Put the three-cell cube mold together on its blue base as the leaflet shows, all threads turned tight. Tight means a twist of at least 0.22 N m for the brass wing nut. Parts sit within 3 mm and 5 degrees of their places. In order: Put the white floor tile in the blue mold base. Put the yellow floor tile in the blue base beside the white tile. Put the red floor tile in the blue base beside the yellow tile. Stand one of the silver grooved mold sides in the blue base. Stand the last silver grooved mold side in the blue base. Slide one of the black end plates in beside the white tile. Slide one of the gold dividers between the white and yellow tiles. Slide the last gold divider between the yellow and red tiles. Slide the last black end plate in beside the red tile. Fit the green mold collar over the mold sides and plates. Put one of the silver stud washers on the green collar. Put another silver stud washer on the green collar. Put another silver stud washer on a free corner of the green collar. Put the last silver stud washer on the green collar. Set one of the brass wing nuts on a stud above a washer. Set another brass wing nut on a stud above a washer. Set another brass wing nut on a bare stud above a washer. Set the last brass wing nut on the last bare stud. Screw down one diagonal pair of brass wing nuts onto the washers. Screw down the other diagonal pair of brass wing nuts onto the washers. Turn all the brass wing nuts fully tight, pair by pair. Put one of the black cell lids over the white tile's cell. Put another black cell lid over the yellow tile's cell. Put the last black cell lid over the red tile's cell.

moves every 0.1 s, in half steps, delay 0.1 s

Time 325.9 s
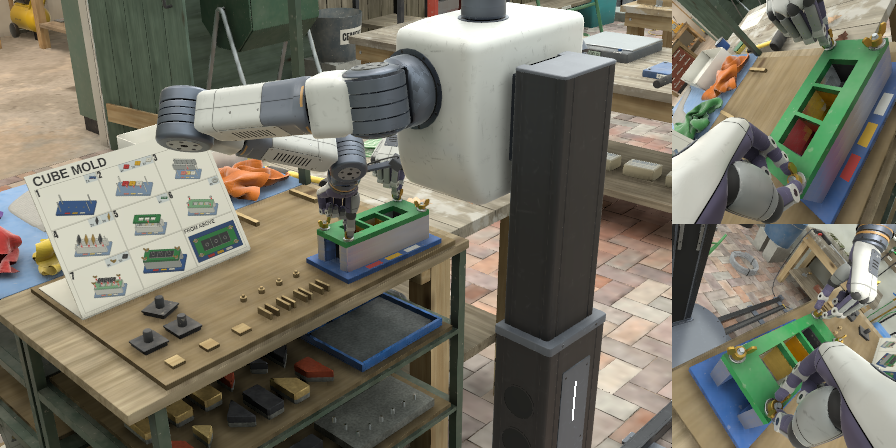C525 R521689699500600500453500412001t510535623i517558625m507544570r490540562l479540555e608630709 L492689649500600499514499401001t520464623i517440625m507456570r491460562l479461556e427607590

R500500502500568500500t507506499i500494498 L502500500500566498500t496494498i502509497m500500497r499499498l500499498e492438495
R500500504500566500500m500501498r500501498l500501499 L502500500500564498500t494497499i501507498m500500499l500499499
R500500504500550502500t509505500i499496499 L504500498500550498500r499498500l500499500
R502500504500534502500t508504500r500501500 L504500498500534498500r500499501
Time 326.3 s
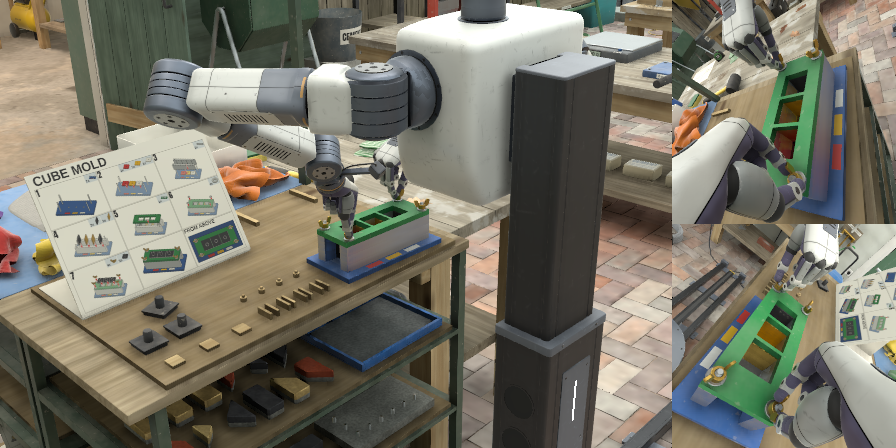C525 R521689699500600500419500441002t507534623i517557625m507544567r490541559l479541554e618628707 L492689649499600500470500405001t523464623i515439625m507456566r490460559l479460553e426596589

R500500504502524500500t509502500i499497499m500499502r500500501l500500501 L504500498498526498500
R500500504502524500500m500499503r500500502l500499502 L504500498498524498500t492496499i502510497
R500500500500498500500t510502501i499502500m500499503r500499503l500499502 L500500500500498500500t492495499i502511497m500500499r500499499
Rm500500502l501499502 Lt491494498i502512496m500500498r500499498l500500499
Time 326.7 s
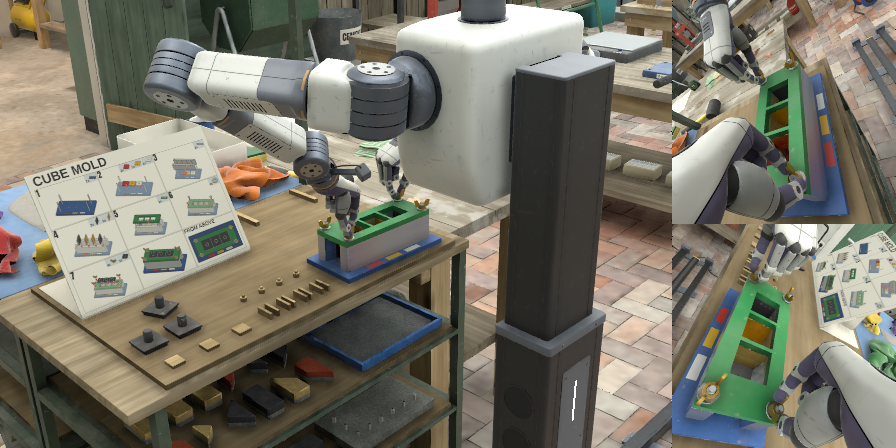C525 R521689699500600499410500457002t505533623i517556625m507544568r490542560l478540554e622627706 L492689650500600500452500412001t525463623i515438626m507456567r490459560l478459554e427589591

Rm500500502 Lt491495498i502510497l500499498
Ri499498500r500500501 L500500498500500500500t491497499i501508498l500500499
hold
Rm500500501l500500501 Lm500500501r500500501l501501501
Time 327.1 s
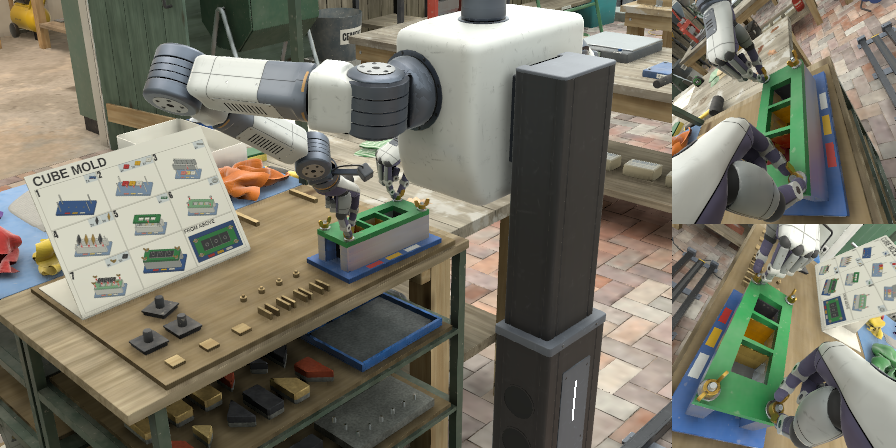C525 R521689699500600499412499453002t506533624i517557625m507543570r490541562l479539556e621627706 L492689650500600500457500410001t524464623i515439625m507456565r490458558l478459552e426592590

Rr500500501 Le495516487
Rl500500501e502502498 Le491534473
Rm500500501 Le488550462
Rr500500501l500500501 L500500500r500500499l500499500e488554458
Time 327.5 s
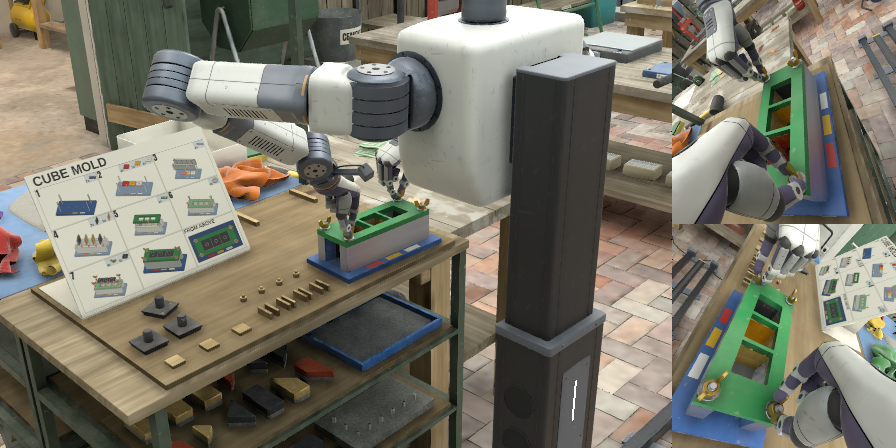C525 R521689698500600499412499453002t506533624i517557626m507543571r490541563l479539557e621628706 L492689650500600500457500410002t524464623i515439626m507456566r490458559l479460553e425595587

Lt492498500i501507498e492558459
Le496560459
Rm500500501 Lt492498500r500500501e499562458
Lt492499500i501505499m499500502l500501501e504564460
